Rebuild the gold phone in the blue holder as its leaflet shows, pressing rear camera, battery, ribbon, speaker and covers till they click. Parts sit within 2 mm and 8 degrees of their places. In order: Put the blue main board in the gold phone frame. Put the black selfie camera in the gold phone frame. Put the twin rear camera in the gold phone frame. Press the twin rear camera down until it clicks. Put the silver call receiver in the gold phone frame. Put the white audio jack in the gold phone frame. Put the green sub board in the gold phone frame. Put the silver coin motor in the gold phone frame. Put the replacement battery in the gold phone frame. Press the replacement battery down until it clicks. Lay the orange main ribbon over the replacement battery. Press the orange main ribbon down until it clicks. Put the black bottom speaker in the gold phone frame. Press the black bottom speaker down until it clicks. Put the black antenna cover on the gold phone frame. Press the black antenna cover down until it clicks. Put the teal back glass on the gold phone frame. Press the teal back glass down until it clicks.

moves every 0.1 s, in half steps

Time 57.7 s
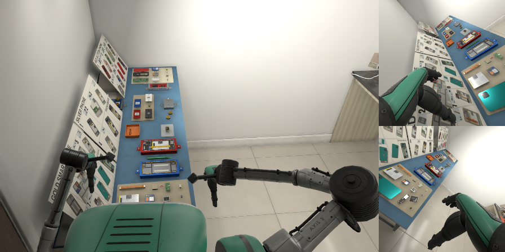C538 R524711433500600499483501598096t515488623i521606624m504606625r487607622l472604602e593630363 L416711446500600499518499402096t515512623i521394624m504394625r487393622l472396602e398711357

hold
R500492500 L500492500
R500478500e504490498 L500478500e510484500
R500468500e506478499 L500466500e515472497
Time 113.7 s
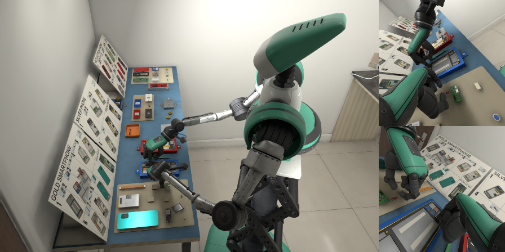C538 R460763518477594476416468456000t521544580i518547624m506544574r490540566l478539559e569719570 L474765488501600500526499403006t517468606i518438608m506457575r490460566l479461560e537710406

R498502496i499502501
R499502494
Ri499503501
R498500499
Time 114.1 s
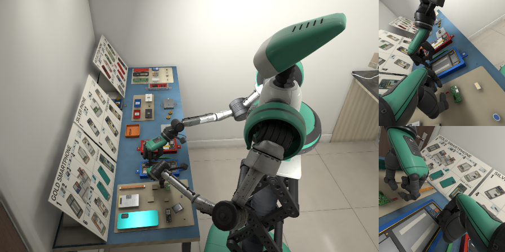C538 R460763517477594476416468456000t521544580i517547624m506544574r490540566l478539559e569719570 L474765488501600500526499403006t517468606i518438608m506457575r490460566l479461560e537710406

R500492500
R499486502
R491486508i499500500
R486490515i500499500
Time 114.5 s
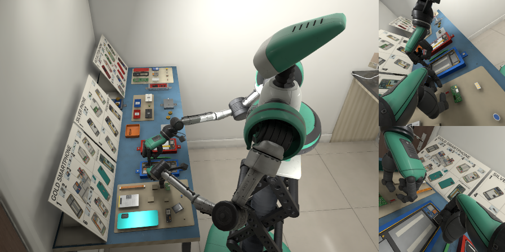C538 R459761518477594476416468456000t521544580i517549625m506544574r490540566l478539559e568719570 L474765488501600500526499403006t517468606i518438608m506457575r490460566l479461560e537710406

R490496513
Ri500499500
hold
hold
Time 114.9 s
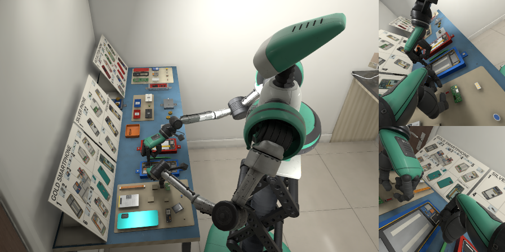C538 R458761520477594476416468456000t521544580i517547624m506544574r490540566l478539559e567718571 L474765488501600500526499403006t517468606i518438608m506457575r490460566l479461560e537710406

R498510499499502502500
R498520499
R501520498
R501516498
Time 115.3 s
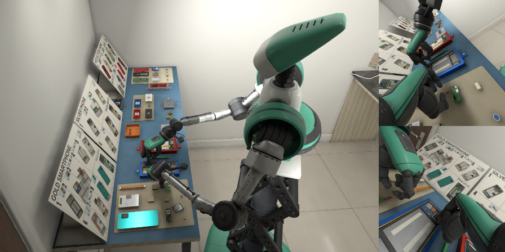C538 R457763519475594475416467457000t521544580i517547624m506544574r490540566l478539559e567718570 L474765488501600500526499403006t517468606i518438608m506457575r490460566l479461560e537710406

R501520498
R501524498
R503524500
R503526500
Ri499503501
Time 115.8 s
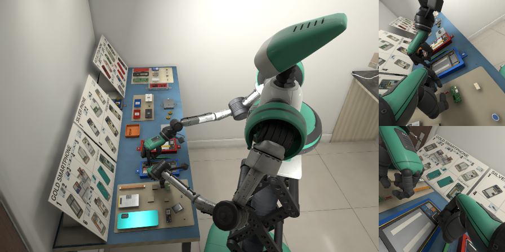C538 R457764519474593475417465457000t521544580i518546624m506544574r490540566l478539559e567718570 L474765488501600500526499403006t517468606i518438608m506457575r490460566l479461560e537710406

R503524500
R503512500i499504501
R503498500i499504501
R501478498i499504501
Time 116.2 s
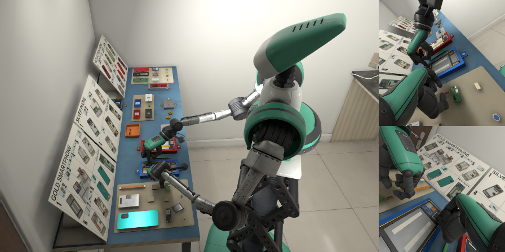C538 R458763519476594475416467457000t521544580i517547624m506544574r490540566l478539559e568718570 L474766488501600500526499403006t517468606i518438608m506457575r490460566l479461560e537711406

R498460499i499505501
R500468500i500503501
Ri500502501
Ri500501500
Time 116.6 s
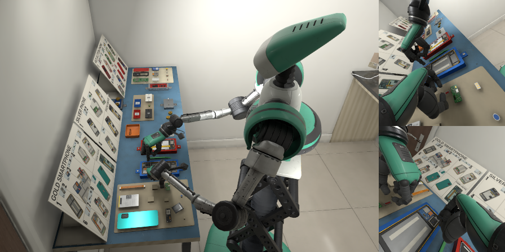C538 R458758519476594475416467457000t521544580i517548625m506544574r490540566l478539559e568718571 L474765488501600500526499403006t517468606i518438608m506457575r490460566l479461560e537710406

R500500500
hold
hold
R521496521500498503500 L500510500
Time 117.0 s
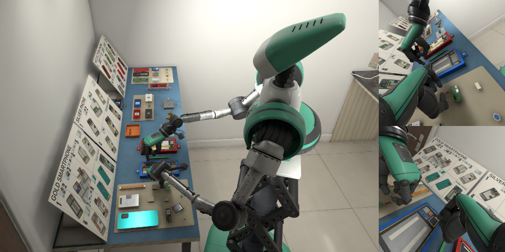C538 R458758520476594475416467456000t521544580i517548624m506544574r490540566l478539559e568718571 L474766488501600500526499403006t517468606i518438608m506457575r490460566l479461560e537710406

R543494543502496504500i500499500 L500522500t500498499i500502499m500500498r500500498l500500499
R559494561501494506500 L502526501t500499500i500501500m500499500r500500499l499500500
R566492568500492507500 L502522501t500498500i500502500m500500499r500500499l500500499
R570490574500492507500 L502516501i500501500m500500498r500500498l500500498
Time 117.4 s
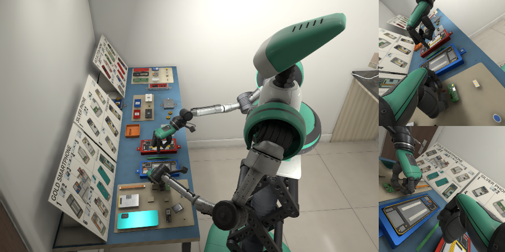C538 R471756533472593475420463453000t521544580i517548624m506544574r490540566l478539559e580718583 L474771488501600500526499403004t517467606i518439608m506456573r490460565l479461559e537712408

R570492574500492507500 L500510500m500500497
R568492572500492507500 Lt500501500m500500501r500500501l500500501
R569492571501492506500 Lt500499500i500502500
R566492568501492506500 L500500500t500496501i500504501
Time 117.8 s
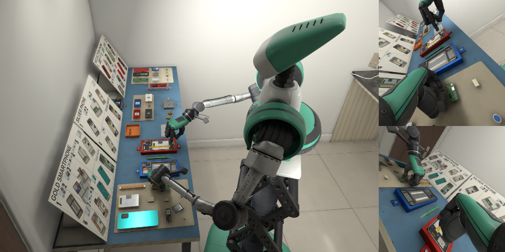C538 R484755547469591474424460449000t521544580i517547624m506544574r490540566l478539559e596711597 L474772488501600500526499403003t517466606i518440607m506457573r490460565l478461559e537712408

R560492563501494506500 Lt500496500r500500501
R545494550501496506500 Lt500497500i500505500
R530496533500496503500 Lt500498500i501505500
R513498515 Li501505500
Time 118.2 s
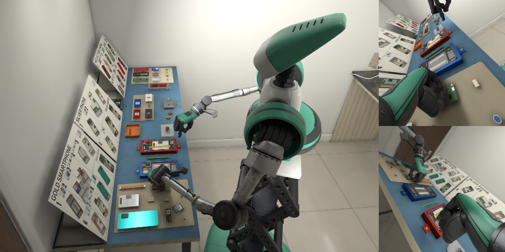C538 R495753558466590473428457446000t521544580i517547624m506544574r490540566l478539559e606704604 L474772488501600500526500403000t517463607i519444609m506457574r490460566l478461560e537712408

Lt500501499i500502499r500500499l501500499
Li500502498m500500498r500499498l501500498
R500500500 Li500501498m500500497r500500497l500500497
Lt500497499i500503499m500500497r500500497
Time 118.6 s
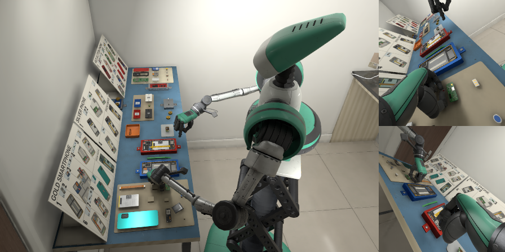C538 R495753558467590473428457446000t521544580i517547624m506544574r490540566l478539559e606704604 L474772488501600500526499403000t517464606i519445608m507456572r490460564l479461557e537712408

Lm500500498r500500498
Lm500500498
L500492500r500499499l501499499
L500478500500498500500
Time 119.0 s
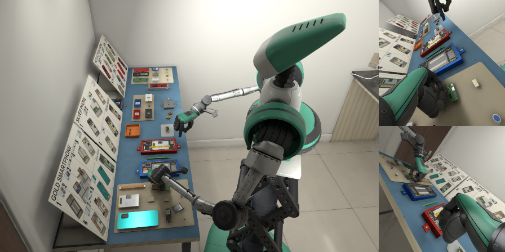C538 R495753558467590473428457446000t521544580i517547624m506544574r490540566l478539559e606704604 L474771488501600500526499403000t517464607i519445609m507456570r490459562l479460556e537712408

L496466502500488500500
L496468505501474498500
L493474512501466498500
L485480519500464500500
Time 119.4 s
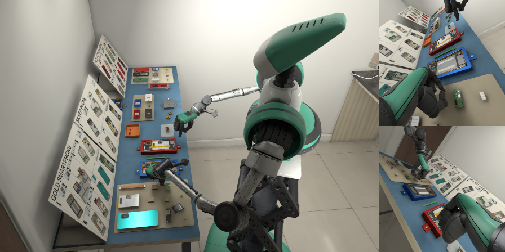C538 R495753558467590473428457446000t521544580i517547624m506544574r490540566l478539559e606704604 L473765489501600500541500409000t517464607i519445609m507456569r490459562l479460556e538712407

L482486524500464500500
L481492525501464498500
L481496525501464498500
L481496525502464501500
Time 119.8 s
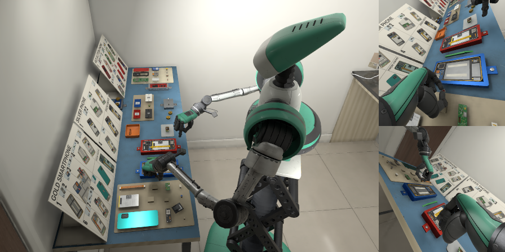C538 R495753558467590473428457446000t521544580i517547624m506544574r490540566l478539559e606704604 L468763495502600501567500426000t517464607i519445609m507456569r490459562l479460556e539716413

L482498527502464501500
L482500527500464500500
L481498525500462500500
L481498525500462500500
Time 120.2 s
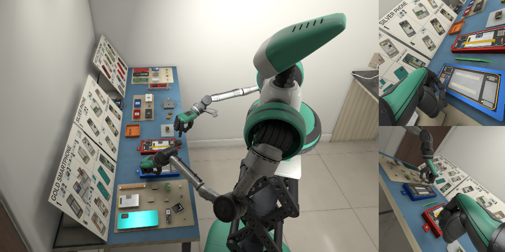C538 R495753558467590473428457446000t521544580i517547624m506544574r490540566l478539559e606704604 L464763501502600503585500448000t517464607i519445609m507456569r490459562l479460556e540720423

L481500525500464500500
L481500525500464500500
L482498527500464500500
L482498527500464500500
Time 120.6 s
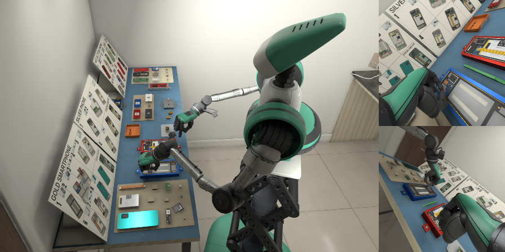C538 R495753558467590473428457446000t521544580i517547624m506544574r490540566l478539559e606704604 L460763507502600503596499473000t517464607i519445609m507456569r490459562l479460556e540722434

L482500527500464500500e486496545
L481500525500464500500e475490539
L481500525500464500500e471486538
L481502525501464498500e470482540
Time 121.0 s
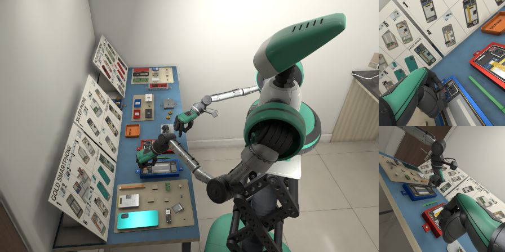C538 R495753558467590473428457446000t521544580i517547624m506544574r490540566l478539559e606704604 L455763512501600504600499500000t517464607i519445609m507456569r490459562l479460556e535721444

L479500527502466501500e468478538
L481500528500472500500e468476536
L485504523500482500500e475480529
L489510514500492500500e487488517
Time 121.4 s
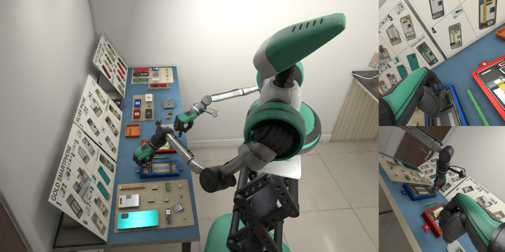C538 R495753558467590473428457446000t521544580i517547624m506544574r490540566l478539559e606704604 L451764518500600505598499518000t517464607i519445609m507456569r490459562l479460556e529716451

L494508505
L499504502
hold
hold
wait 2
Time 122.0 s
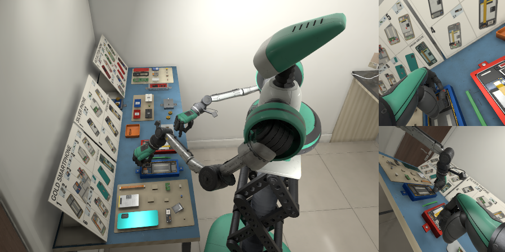C538 R495753558467590473428457446000t521544580i517547624m506544574r490540566l478539559e606704604 L451765518500600505598499518000t517464607i519445609m507456569r490459562l479460556e528715453

L500506497497500500500
L501514496494500501500
L501512498
L501508498497500500500
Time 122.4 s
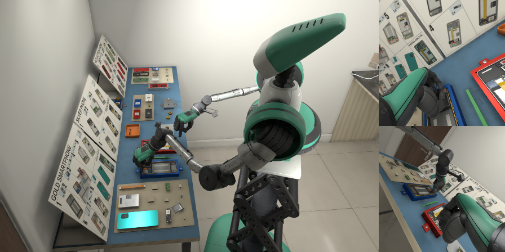C538 R495753558467590473428457446000t521544580i517547624m506544574r490540566l478539559e606704604 L451767518500600502598500518000t517464607i519445609m507456569r490459562l479460556e528715453

hold
L500502500
hold
hold
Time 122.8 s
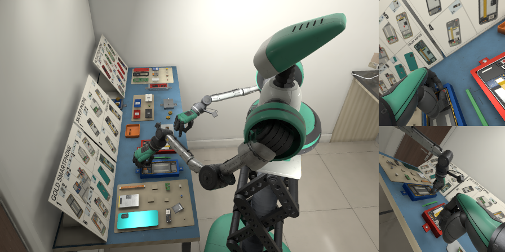C538 R495753558467590473428457446000t521544580i517547624m506544574r490540566l478539559e606704604 L451767517500600501598500518000t517464607i519445608m507456569r490459562l479460556e528715453

Lt501498499
Lt500499500i500501500
Lt500501500i500499500
Li500498500
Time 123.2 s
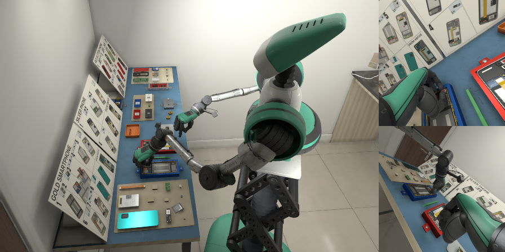C538 R495753558467590473428457446000t521544580i517547624m506544574r490540566l478539559e606704604 L451767517500600501598500518000t517464607i519446608m507456569r490459562l479460556e528715453

Lt500502500i500497500
Lt500503500i499496501
Lt500505500i499494500
Lt500503500i499495501
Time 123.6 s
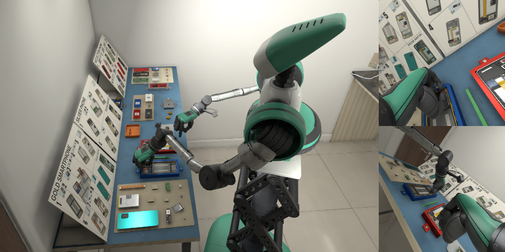C538 R495753558467590473428457446000t521544580i517547624m506544574r490540566l478539559e606704604 L451767517500600501598500518003t517468607i518442608m507456569r490459562l479460556e528715453

Lt500501500i499495501
Lt500499500i500498500m500500501r500500501l500500501
L501496498
L505484496
